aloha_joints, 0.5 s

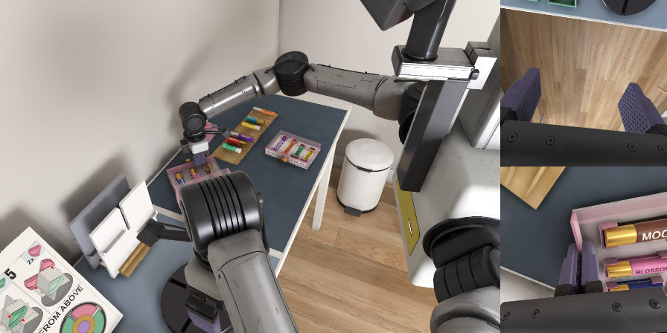R joints 84 36 -105 64 94 -72 -7, 646 -305 33, -1 1 -100, -58 82 1, 2. L joints 121 63 -94 119 -66 103 40, 401 299 364, 2 0 -100, -32 -95 0, 94. Torso joints 367. Base. Camera 322 538 834, 13 -72 -68, -99 -16 -1
[2.113, 1.093, -1.633, 2.075, -1.158, 1.803, 0.702, 1.00, 1.471, 0.620, -1.825, 1.119, 1.645, -1.259, -0.120, 0.03, 0.367, 0.000, 0.000, 0.000]

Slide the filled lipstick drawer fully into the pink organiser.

[2.113, 1.093, -1.633, 2.075, -1.158, 1.802, 0.702, 1.00, 1.475, 0.628, -1.824, 1.189, 1.629, -1.257, -0.057, 0.00, 0.367, 0.000, 0.000, 0.000]
